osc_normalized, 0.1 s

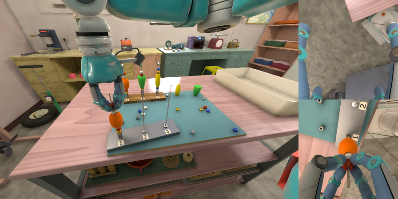R 388 -73 178, 0 0 -100, -64 76 0, 12, tips 0 -13 124, 13 0 124, 0 13 124, -14 0 124. L 476 258 403, 0 0 -100, 0 -100 0, 126, tips 0 73 123, 73 0 123, 0 -73 123, -73 0 123. Base. Head -32 34. Camera 152 -46 341, 70 -43 -57, -52 -85 0

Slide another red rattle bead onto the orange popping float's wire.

[0.000, 0.000, 0.057, 0.001, 0.003, 0.017, 0.79, 0.000, -0.019, 0.000, 0.019, 0.000, 0.000, 0.000, 0.019, 0.000, -0.024, 0.000, 0.005, 0.000, 0.000, 0.000, 0.000, 0.000, 0.000, -1.00, 0.000, 0.000, 0.000, 0.000, 0.000, 0.000, 0.000, 0.000, 0.000, 0.000, 0.000, 0.000, 0.000, 0.000, 0.000, 0.000, 0.000]
